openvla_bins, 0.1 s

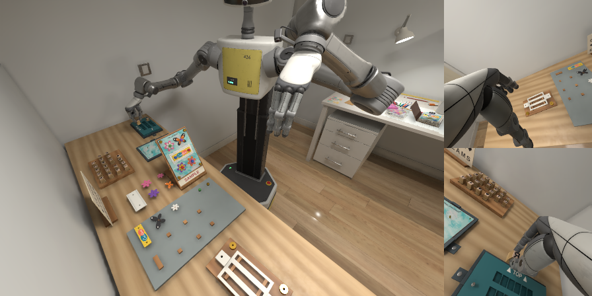R -558 -185 1222, 4 78 63, -76 43 -49, 4, tips 16 36 134, 18 64 135, 7 48 67, -11 46 60. L 151 -77 464, 4 78 63, 52 -55 65, 104, tips 9 10 133, 25 -112 135, 7 -113 135, -11 -113 131. Base. Camera 712, -4 -78 -63

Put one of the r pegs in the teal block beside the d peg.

131 117 142 128 128 128 0 128 128 128 128 128 128 128 128 128 128 128 128 128 128 128 128 128 128 255 128 128 128 128 128 128 128 128 128 128 128 128 128 128 128
